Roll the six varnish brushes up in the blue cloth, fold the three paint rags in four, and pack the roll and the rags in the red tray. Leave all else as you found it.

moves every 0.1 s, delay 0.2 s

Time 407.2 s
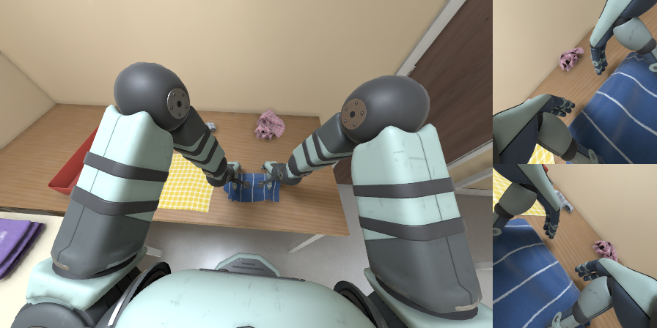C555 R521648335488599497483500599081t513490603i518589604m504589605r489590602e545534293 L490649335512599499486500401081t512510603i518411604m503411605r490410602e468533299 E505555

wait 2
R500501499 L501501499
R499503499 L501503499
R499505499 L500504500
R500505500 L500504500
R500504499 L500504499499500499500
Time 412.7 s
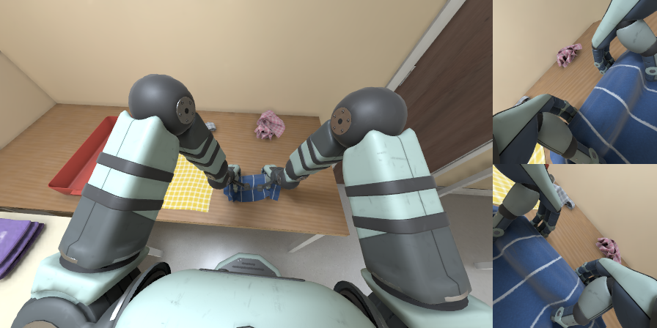C555 R521654335488599498484500599055t513502604i518570606m503569605r490567602e544539296 L491654335513599498487500401055t514513602i518443606m503447607r489452604e468538302 E505555

Lr500502499
Li499509498
hold
hold
hold
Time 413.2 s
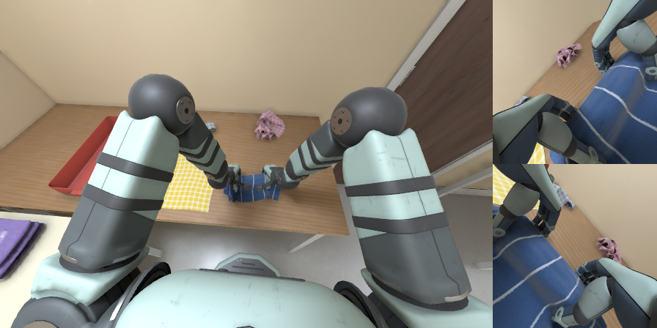C555 R521654335488599498484500599055t513503604i518570606m503569605r489568602e544539296 L491654335513599498487499401053t514511603i518443606m503447606r489451603e468538302 E505555

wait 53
R500498499 L500498499
R500497499 L500497498
R500495498 L500496498
R500494498 L500495498
R500494498 L500494498
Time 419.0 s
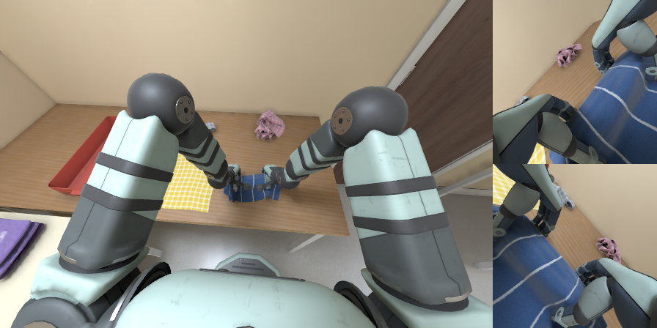C555 R521654335488599498484500599055t513503604i518571606m503569605r489568602e544539296 L491654335513599498487499401053t514510603i518443606m503447606r489451603e468537302 E505555

R500494498 L500493498
R500492498 L500492498t499484503
R500491498 L500492498
R500491498 L500491498
R499491497 L499491497
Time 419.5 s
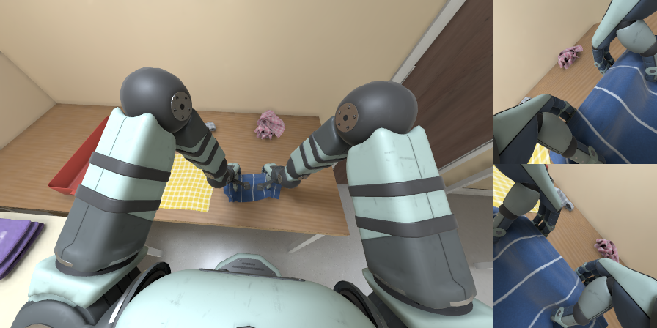C555 R521651335488599498484500599055t513503604i518571606m503569605r489568602e545536294 L491651335513599498487499401052t514510603i518443606m503448606r489451603e468535300 E505555

R499490497 L499490497m501505498
R500489498 L500489498
R500488498 L500489498
R500489498 L500488498
R500489498 L500488498
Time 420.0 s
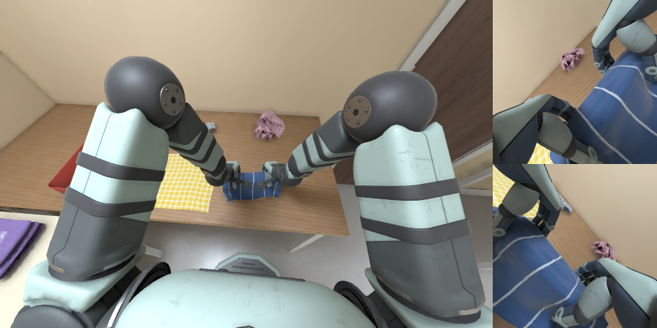C555 R521646334488599498484500599055t513503604i518571606m503569605r489568602e545532292 L490646334513599498487499401052t513509604i518443606m503447606r489451603e467530298 E505555

R500489498 L500489498
R500489499 L500489498r501503499
R500490499 L500490498
L500494499
R499498498 L500498499
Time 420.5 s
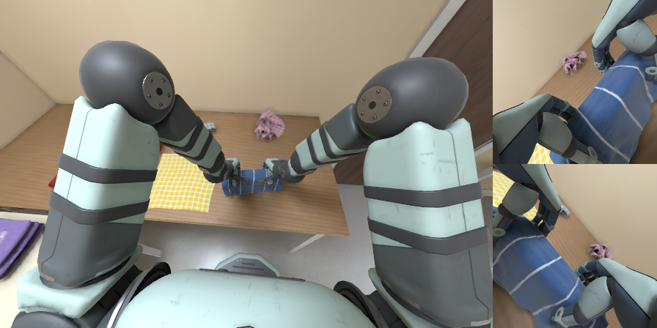C555 R521640334488599498484500599055t513503604i518571606m503569605r489568602e545527289 L490640333513599498487499401051t513509604i518443606m503447606r489451603e466525294 E505555

R499499499
hold
R500499499
hold
hold
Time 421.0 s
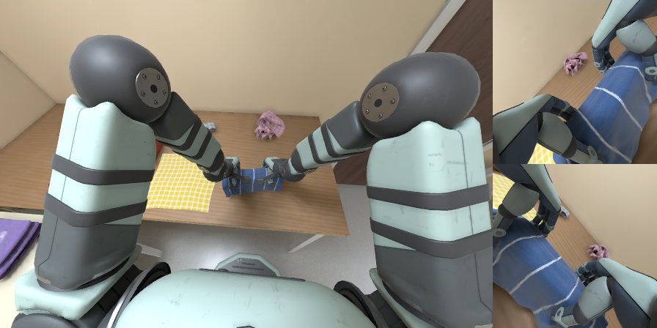C555 R521639334488599498484500599055t513503604i517571606m503569605r489568602e545526288 L490639333513599498487499401050t514508604i518443606m503448606r490452603e466524294 E505555

hold
hold
hold
hold
hold
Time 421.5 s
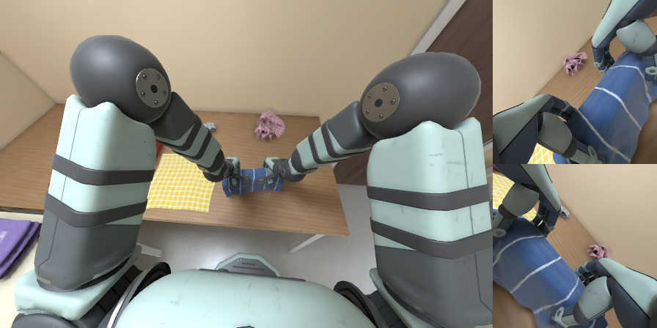C555 R521639333488599498484500599055t513503604i517571606m503569605r489568602e545526288 L490639333513599498487499401050t514508604i517443606m503448606r490452603e466524294 E505555

hold
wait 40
R503500498501500499500 L504500498502501500500
R507500497502501499500 L507501498
R509501496502501500500 L509502497502501500500
R509502496502501500500 L509502497503502500500e504506503
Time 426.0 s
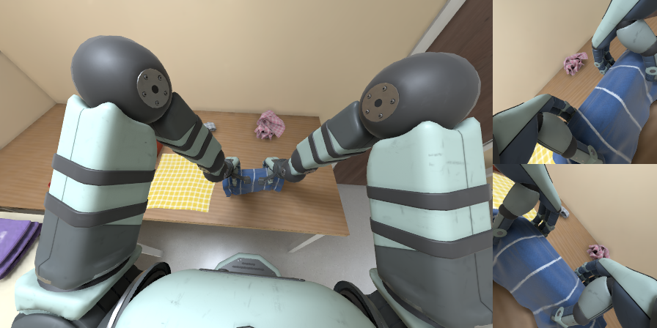C555 R522639333488599499484499599055t513503604i517571606m503569605r489568602e545526288 L491639333513599499487501401050t514508604i517444606m503448606r490452603e467524294 E505555

R507503495503501500500 L508502497504502501500e500507505
R506504495 L506503496503501500500e500508506
R505505494502500500500 L506505495503501500500e502509506
R505506494503501500500 L506506495503501500500e502510507
R505507492503501500500 L505507494503501500500e502511507
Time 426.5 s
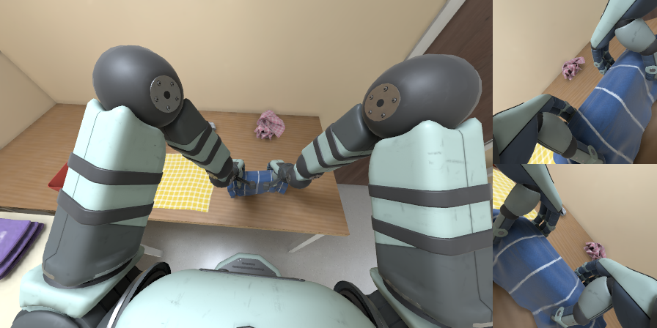C555 R526640332488599503486495599055t513503604i517571606m503569605r489568602e547527289 L495640332512599503484505401050t514508604i517444606m503448606r490452603e469527295 E505555

R504507491503501500500 L504507493503501500500e503512507
R502507491 L502508492502501500500e501511507
R500507491502500499500 L500506491502501500500e499510507
R499506491 L499506491e497510507
R498505490501501500500 L499505491e497509506
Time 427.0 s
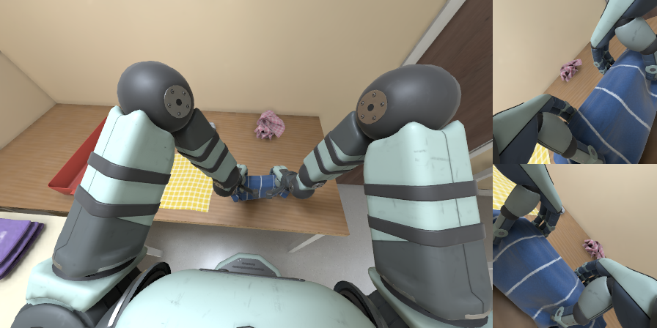C555 R528644328488599508487491599055t514503604i517571606m503569605r489568602e548530291 L498645329512599508482510402050t514508604i517444606m503448606r490452603e470532298 E505555

R498505489 L499505490e501506504
R499504489500501500500 L499505489
R499504489 L499504489500501500500
R499504489 L499503489e497507505
R499504489 L499504490e493510508
